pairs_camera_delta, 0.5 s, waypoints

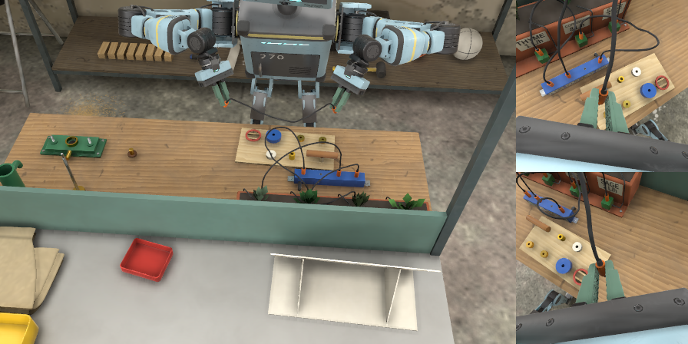R -110 -235 1712, 34 88 33, -82 45 -37, 12. L 254 -212 1683, -41 84 37, -71 -54 45, 12. Base. Camera 1398, -1 -64 -77

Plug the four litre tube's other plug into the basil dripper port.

R: position x=-1 y=+0 z=+0 grip=-12 | L: position x=+0 y=+0 z=+0 grip=-12 | base forward=-1 left=+72 turn_left=-0.2
